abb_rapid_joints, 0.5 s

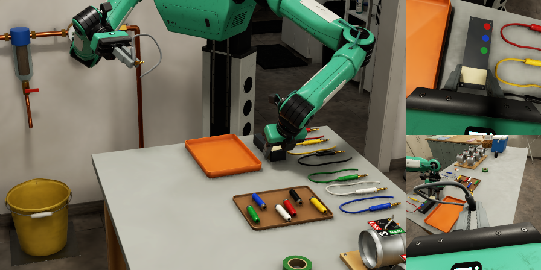R joints 55 0 -40 80 -109 61 -38, 677 187 1169, 18 91 -36, 98 -15 13, 12. L joints 36 70 -47 78 -76 98 -125, 466 526 910, -34 -45 -82, -79 61 -1, 45. Torso joints 719. Camera 2023 1329 1752, -75 -51 -41, -56 83 0
T_ROB_R: MoveAbsJ [55.4,-0.1,-39.6,80.3,-108.7,60.7,-37.8], vmax, fine, tool0;
T_ROB_R: g_MoveTo 12.1;
T_ROB_L: MoveAbsJ [36.5,69.8,-47.3,78.4,-75.8,97.7,-125.0], vmax, fine, tool0;
T_ROB_L: g_MoveTo 44.8;
Set_torso [719.3];

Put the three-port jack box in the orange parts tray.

T_ROB_R: MoveAbsJ [54.3,-0.2,-39.7,82.3,-112.1,60.7,-27.2], vmax, fine, tool0;
T_ROB_R: g_MoveTo 0.0;
T_ROB_L: MoveAbsJ [39.1,70.8,-45.6,80.5,-72.3,100.6,-117.7], vmax, fine, tool0;
T_ROB_L: g_MoveTo 34.7;
